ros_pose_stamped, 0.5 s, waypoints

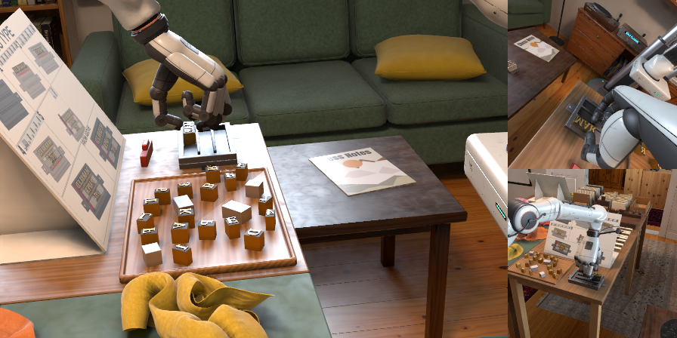R 663 -190 30, 17 1 -98, -98 -13 -17, 9, tips 25 44 155, 25 89 157, 9 61 105, -14 57 91, -31 56 83. Camera 503 997 474, 4 -91 -40, -100 -2 -5
pose: {position: {x: 0.6634, y: -0.1896, z: 0.0302}, orientation: {x: -0.749, y: 0.657, z: -0.064, w: 0.060}}
gripper: {position: 0.0093}
thumb: {thumb_x: 0.0248, thumb_y: 0.0444, thumb_z: 0.1548}
index: {index_x: 0.0253, index_y: 0.0888, index_z: 0.1570}
middle: {middle_x: 0.0092, middle_y: 0.0613, middle_z: 0.1050}
ring: {ring_x: -0.0137, ring_y: 0.0573, ring_z: 0.0910}
little: {little_x: -0.0309, little_y: 0.0564, little_z: 0.0826}

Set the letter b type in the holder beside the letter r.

pose: {position: {x: 0.6567, y: -0.1517, z: 0.0551}, orientation: {x: -0.724, y: 0.686, z: -0.057, w: 0.052}}
gripper: {position: 0.0097}
thumb: {thumb_x: 0.0247, thumb_y: 0.0446, thumb_z: 0.1548}
index: {index_x: 0.0253, index_y: 0.0885, index_z: 0.1569}
middle: {middle_x: 0.0092, middle_y: 0.0614, middle_z: 0.1052}
ring: {ring_x: -0.0137, ring_y: 0.0573, ring_z: 0.0940}
little: {little_x: -0.0303, little_y: 0.0554, little_z: 0.0843}
